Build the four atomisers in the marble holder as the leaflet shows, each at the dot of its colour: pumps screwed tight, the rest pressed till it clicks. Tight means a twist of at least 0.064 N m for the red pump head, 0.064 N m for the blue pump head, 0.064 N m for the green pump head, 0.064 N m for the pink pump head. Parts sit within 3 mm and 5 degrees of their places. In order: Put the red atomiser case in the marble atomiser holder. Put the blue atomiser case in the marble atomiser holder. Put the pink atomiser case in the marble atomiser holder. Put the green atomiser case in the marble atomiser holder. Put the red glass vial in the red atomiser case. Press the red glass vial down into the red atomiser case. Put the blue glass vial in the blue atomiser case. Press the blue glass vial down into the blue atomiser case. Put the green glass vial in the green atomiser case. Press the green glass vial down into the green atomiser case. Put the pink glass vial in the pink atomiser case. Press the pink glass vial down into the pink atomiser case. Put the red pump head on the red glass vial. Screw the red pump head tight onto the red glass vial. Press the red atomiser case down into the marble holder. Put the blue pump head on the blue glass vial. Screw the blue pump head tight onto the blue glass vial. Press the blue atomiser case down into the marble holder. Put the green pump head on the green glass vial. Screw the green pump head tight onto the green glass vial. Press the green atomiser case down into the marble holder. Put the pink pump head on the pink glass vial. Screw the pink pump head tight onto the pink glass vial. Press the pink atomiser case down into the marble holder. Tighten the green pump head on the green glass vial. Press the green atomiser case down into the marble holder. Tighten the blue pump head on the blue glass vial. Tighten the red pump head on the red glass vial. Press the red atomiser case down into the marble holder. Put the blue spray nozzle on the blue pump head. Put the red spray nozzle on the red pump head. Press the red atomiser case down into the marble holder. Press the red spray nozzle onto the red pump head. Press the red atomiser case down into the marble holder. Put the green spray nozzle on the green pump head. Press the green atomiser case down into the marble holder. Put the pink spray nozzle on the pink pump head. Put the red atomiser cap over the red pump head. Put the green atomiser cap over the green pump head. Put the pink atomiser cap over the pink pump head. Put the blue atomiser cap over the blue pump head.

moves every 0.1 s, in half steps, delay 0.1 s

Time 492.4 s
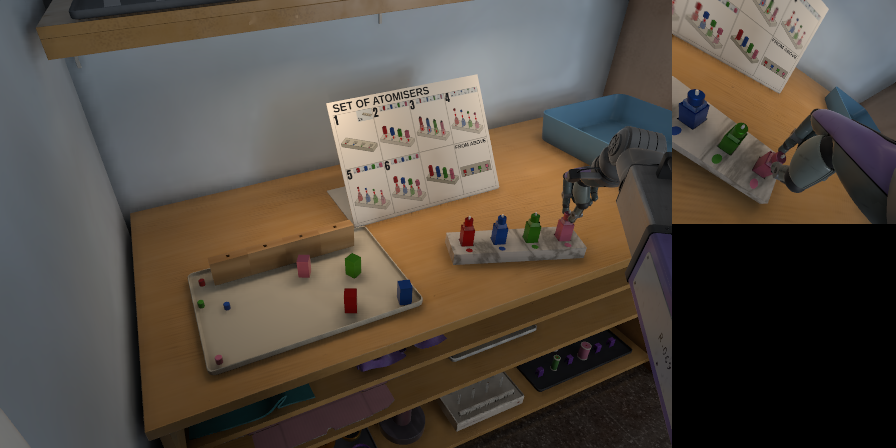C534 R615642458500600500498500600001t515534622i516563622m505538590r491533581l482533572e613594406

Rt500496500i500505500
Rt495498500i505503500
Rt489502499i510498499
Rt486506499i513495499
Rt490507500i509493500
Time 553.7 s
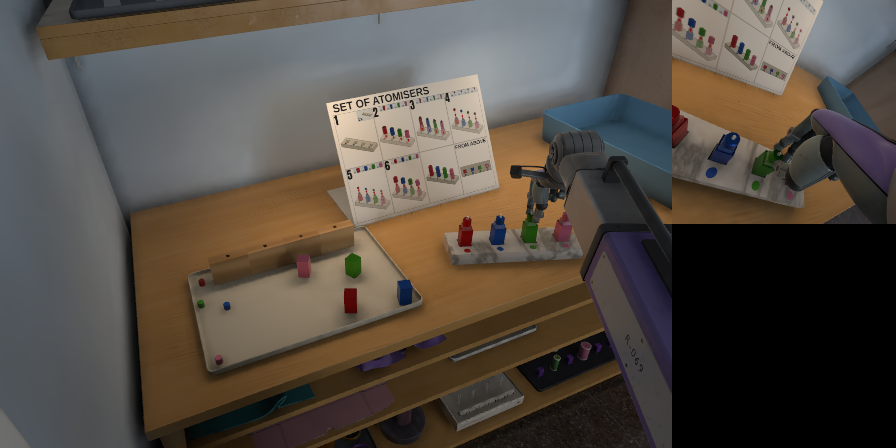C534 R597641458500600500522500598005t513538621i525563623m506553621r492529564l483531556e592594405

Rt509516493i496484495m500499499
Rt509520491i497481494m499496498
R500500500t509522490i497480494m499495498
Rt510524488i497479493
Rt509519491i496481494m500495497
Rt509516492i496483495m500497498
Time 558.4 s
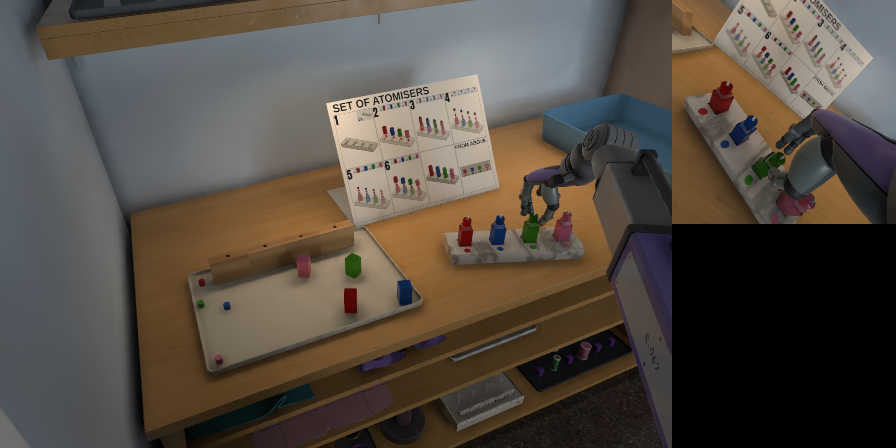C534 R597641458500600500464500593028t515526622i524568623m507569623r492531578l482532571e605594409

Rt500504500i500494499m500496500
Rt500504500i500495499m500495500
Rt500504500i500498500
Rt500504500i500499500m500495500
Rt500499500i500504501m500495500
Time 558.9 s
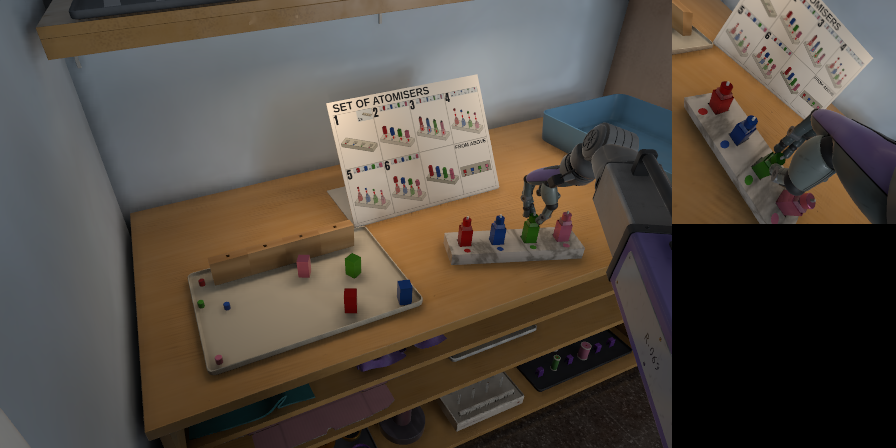C534 R597641458500600500464500593015t515531622i524560622m507562623r492531578l482532571e605594409

Rt500505498i499499500m499498499r500500499
Rt502516494i499494499m499494497r500499496l501500497
Rt502521492i498490498m499493496l502499496
Rt501515494i499493498r500499496
Rt501516493i498492498m500492496r500499496l502499496
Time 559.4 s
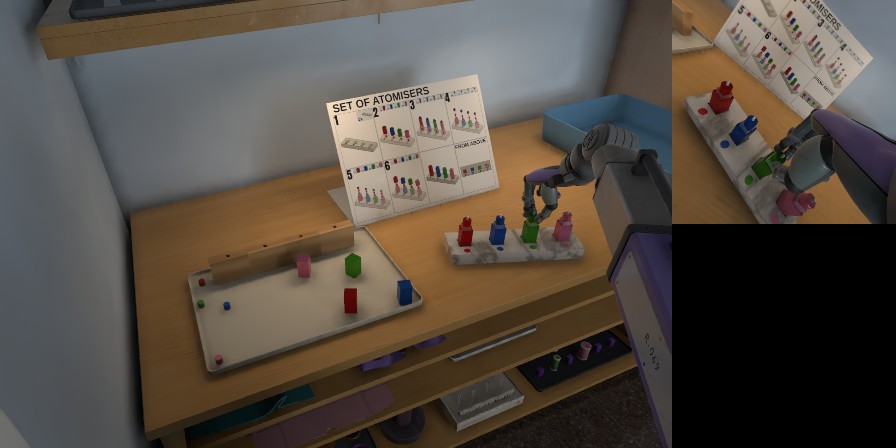C534 R597641458500600500464500593010t516535621i524561623m506559622r492531576l482532568e605594409

Rt501517493r500499496l501499496
Ri499491498m500492496r500499496l501499496
Rt502518493r500499496l501499496
Rt502519492m499491496r500499496l501500496
Rr500499496
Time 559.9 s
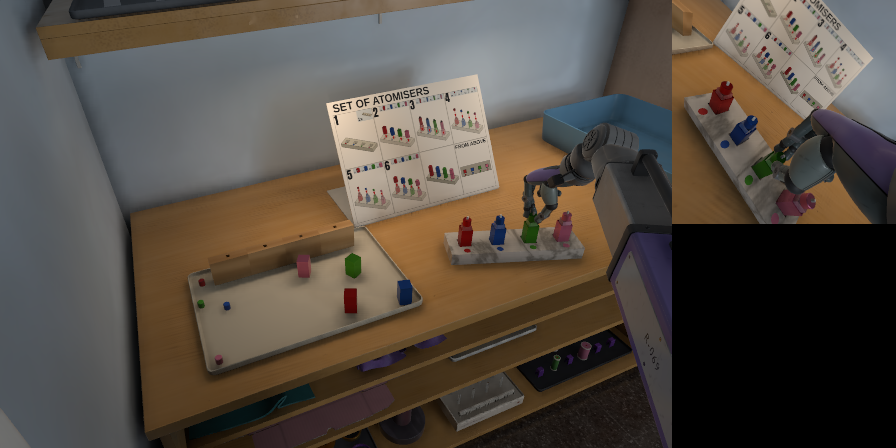C534 R597641458500600500464500593010t515535621i524560622m506559622r492530571l483530563e605594409

R501498498500502500500i498491497r500499496
R501498498500506500500t502520491m500490495r500499496l500501498
R498496499500512500500i498490497
R498496499500520500500r499500497
R498498499500528500500t502520491i497489497m500489495l500500499
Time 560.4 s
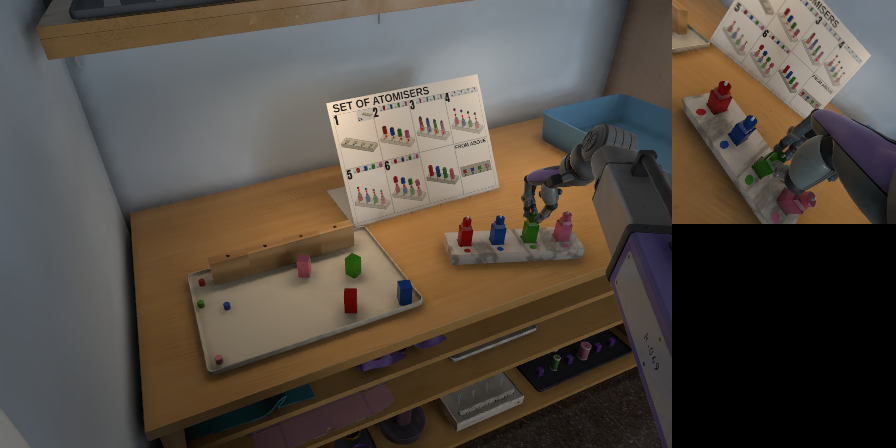C534 R597641458500600500468500595009t515536621i524560622m506559622r493528566l483531558e605594408

R501498498500534500500t502521491
R501498498501540498500t503521490m500488494r500501498
R501498498501542498500t504522490m499487494
R498498499501540498500t505523489i498488496
R500498500500538500500m499486493
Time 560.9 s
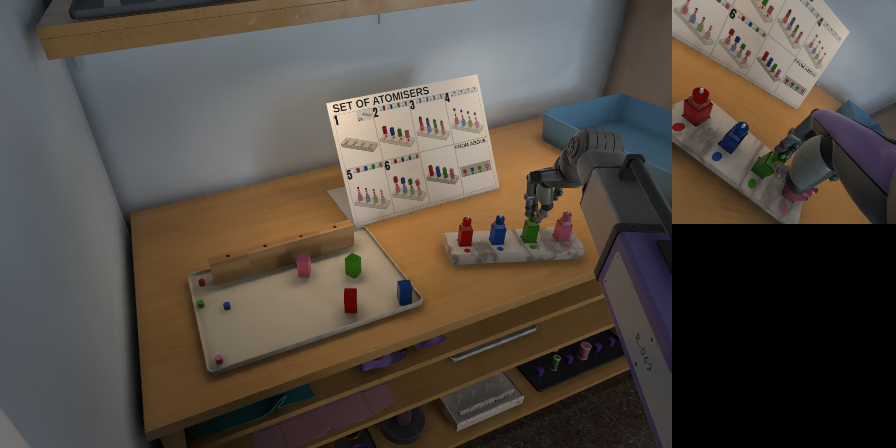C534 R597641458500600500496500600009t513536621i523560622m506560622r492529564l483531556e598594406

R500498500500534500500
R501498498500526500500
R501498498501518498500t509523489
R499498498501510498500
hold
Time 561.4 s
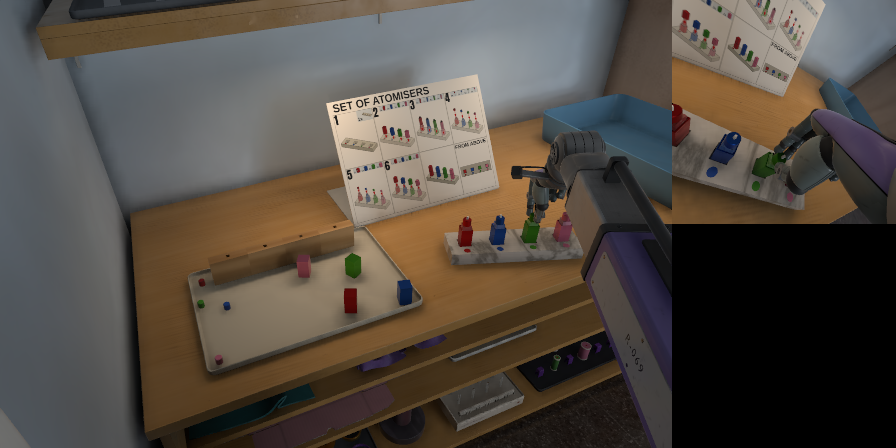C534 R597641458500600500521500598008t510536620i523559622m506559622r492529564l483531556e592594405

Rt511523489
R500498500
hold
hold
Rt509518492i499491497m499490495
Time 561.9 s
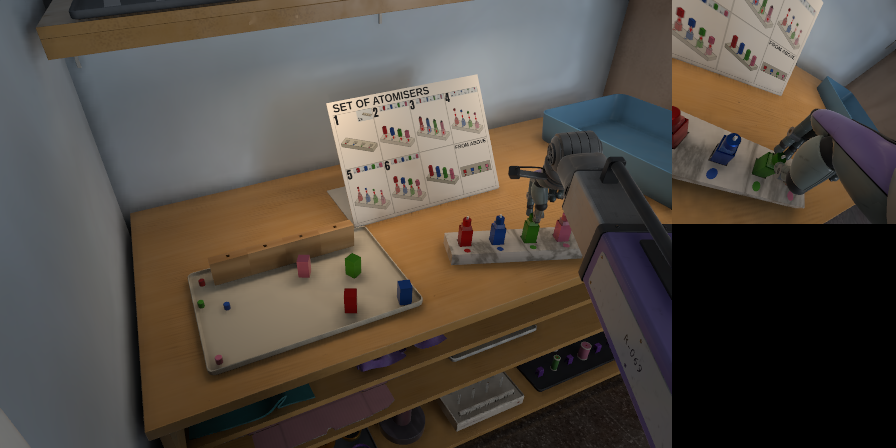C534 R597641458501600500522500597008t511536621i523559622m506559622r492529564l483531556e592594405

Rt503506498i499497499m500497498
Rt500499500i500501500m500501500r500500501
Rr500501500
Rt501500500i500501500r500500499
Rt501500500i500501500m500501500r500500499
Rt501498500i500503500m500503500
Rt502492500i500508500m500507500r500500503l500500503
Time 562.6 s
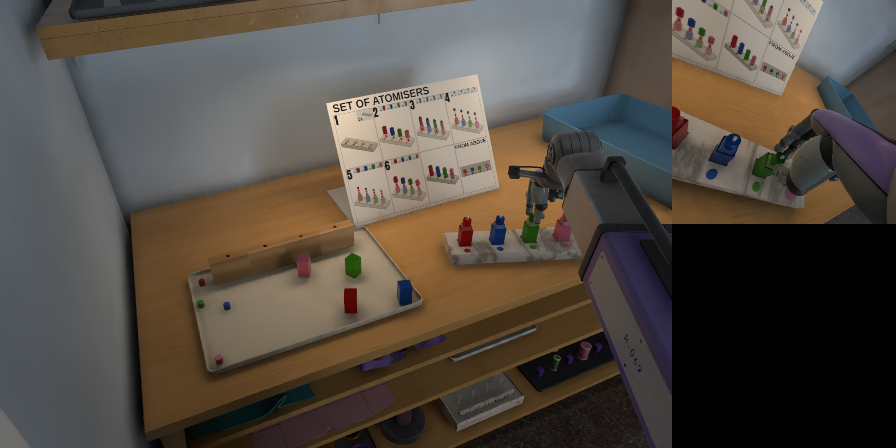C534 R597641458500600500523500597013t511533621i524562622m506561622r492529564l483531556e591594405

Rt503492500i500509500m500507500r499501507l500500509
Ri500506501r499501506l500500507
Rt502498501l500501509
Ri500499501r500500505
Rr500500505l500501505
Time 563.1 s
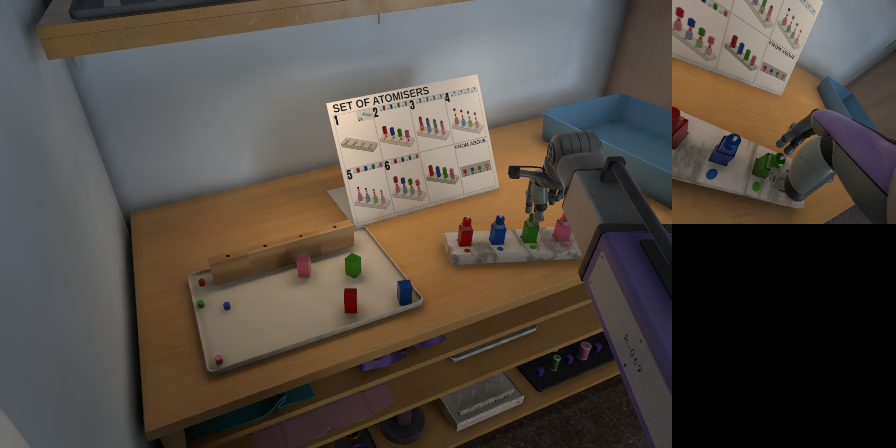C534 R597641458501600500523500597029t514525621i524570623m506569622r492530571l482531564e591594405

Rt501501500i500499500r500501503l500502505
Rr500501502l500501502
Rr500501502l500501502
R501498498500496500500
R501498498499486502500
R501498498499474502500
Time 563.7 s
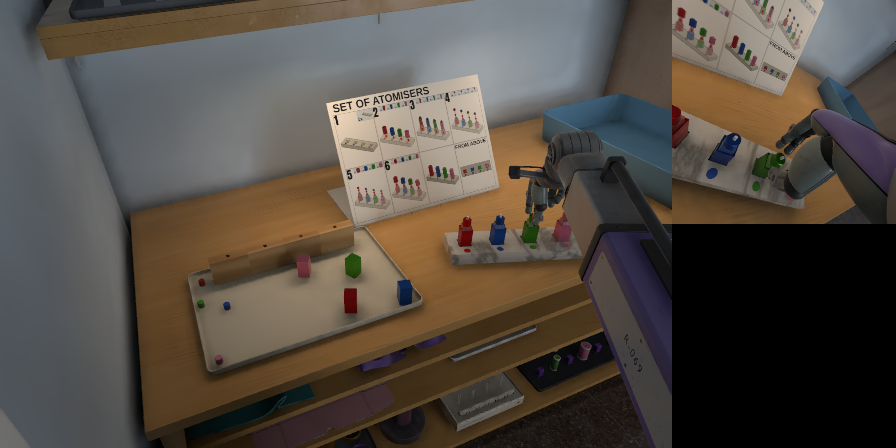C534 R597641458500600500521500598028t515526622i524569623m506569622r492531578l482532570e592594405

R501500498500466500500
R501500498500460500500
R502498499500458500500
R500498500499458502500
R501498498499458502500
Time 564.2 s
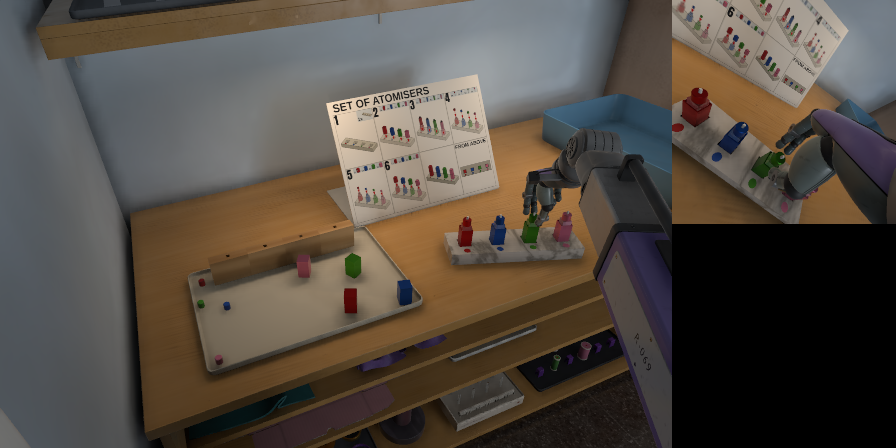C534 R597641458500600500490500600028t515526622i524569623m506569622r492531578l482532570e598594406

R501500498499462502500
R501498498500468500500
R501498498500478500500
R500498500
hold
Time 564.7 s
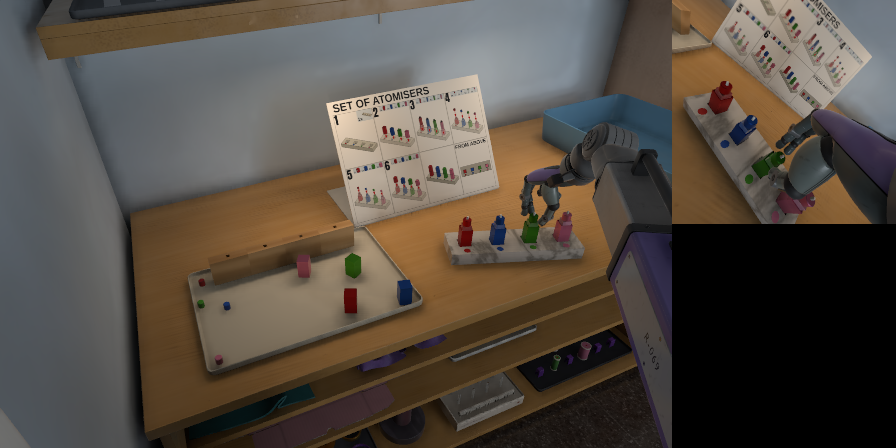C534 R597641458500600500465501594028t515526622i524569623m506569622r492531578l482532570e605594408

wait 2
Rt500503500i500494500m500498501
Rt500505500i500493499m500496500
Ri500493499m500496500
Rt500504500i500494499m500495500
Rt500504500i500497500m500496500
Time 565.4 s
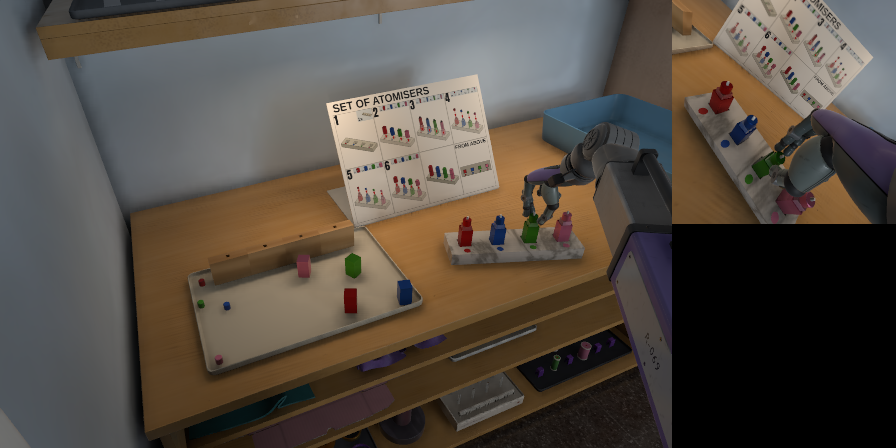C534 R597641458500600499465501594019t515530622i524563623m506566623r492531578l482532570e605594409

Rt500504500m500496500
Rt500499500i500503501m500495500
hold
Rt501505498i499497499m500499499
Rt502515495i499491498m499496497r500499497l501500498
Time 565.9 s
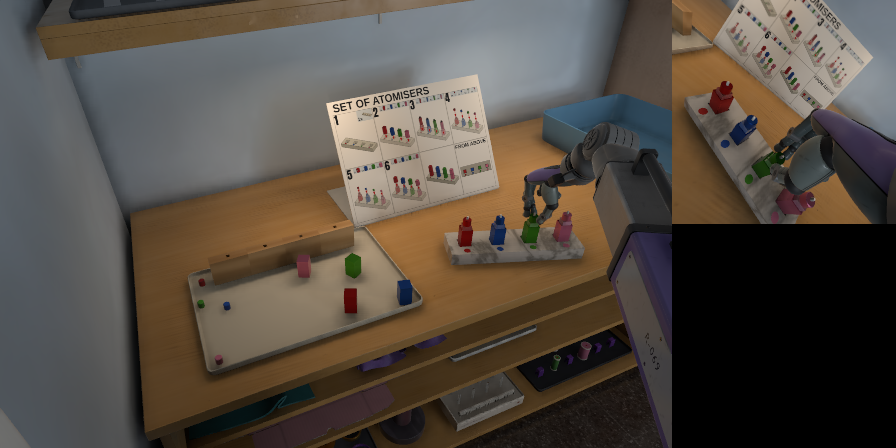C534 R597641458500600499465501594015t515531622i524563623m506559623r492531578l482532570e605594409

Rr500499496l502499496
Rt501512496m500495498r500499496
Rt502513495i498490497m500495498r500499496l502499496
Rt502516494i498489497m500494498r500499496l501499496
Rt503518493m500494497r500499496l501499496
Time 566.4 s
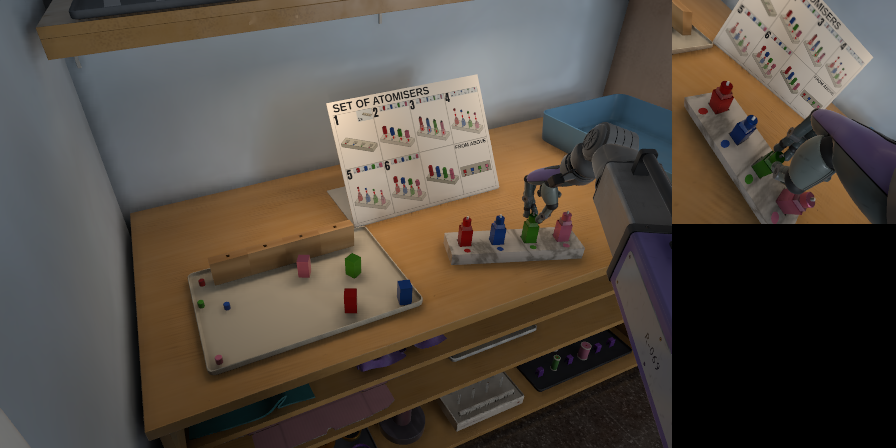C534 R597641458500600499465501594010t515535621i524561623m506558621r492530574l483531566e605594409

Rr500499496l501499496
Ri497488497r500499496l501500496
Rr500499496
R501498498500502500500m499495498r500499496
R501498498500508500500r500500496l500500498
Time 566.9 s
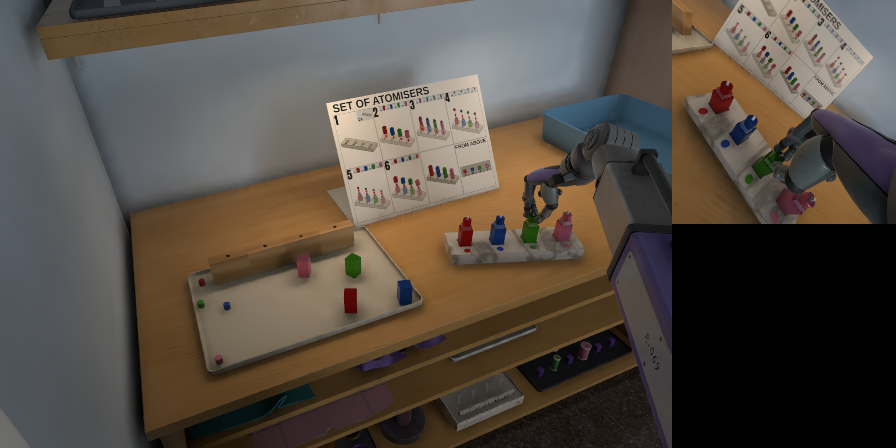C534 R597641458500600499465501594009t515535621i524561623m506557621r492528569l484530559e605594409

R501498498500516500500
R498498499500524500500
R498498499502532501500r500500497l500501500
R498498499502538501500
R501498498500540500500
